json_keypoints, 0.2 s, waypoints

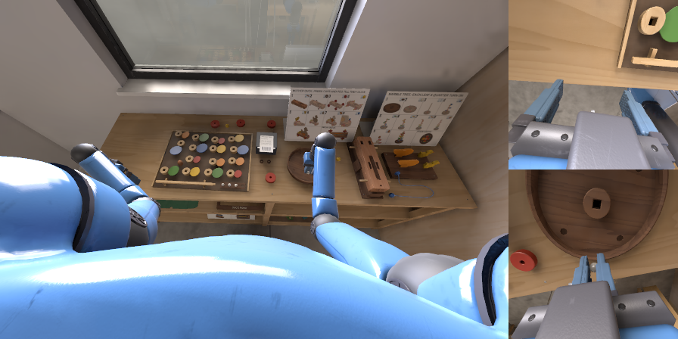R 533 -200 900, -1 1 -100, 6 -100 -1, 14. L 341 659 917, 0 0 -100, 0 -100 0, 94. Base. Camera 95 10 1650, 47 7 -88, 15 -99 0
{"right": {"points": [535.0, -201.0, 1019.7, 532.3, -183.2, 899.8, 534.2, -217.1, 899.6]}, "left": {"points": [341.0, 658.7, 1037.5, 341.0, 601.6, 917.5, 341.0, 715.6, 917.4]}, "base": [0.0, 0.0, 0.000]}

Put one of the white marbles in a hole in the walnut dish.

{"right": {"points": [547.5, -257.1, 995.0, 547.1, -247.1, 875.1, 547.3, -267.1, 875.0]}, "left": {"points": [341.0, 658.7, 1037.4, 340.9, 601.7, 917.4, 340.9, 715.7, 917.4]}}
